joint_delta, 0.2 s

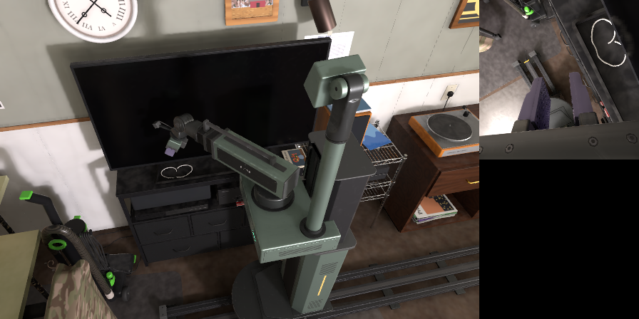R joints 51 29 26 15 -68 -34, 414 -377 1071, 42 -14 -90, -33 -94 0, 26. Torso joints 765. Base. Camera 333 777 2133, -14 -69 -71, -98 20 0

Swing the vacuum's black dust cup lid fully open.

R499500500499500502500 B507500500
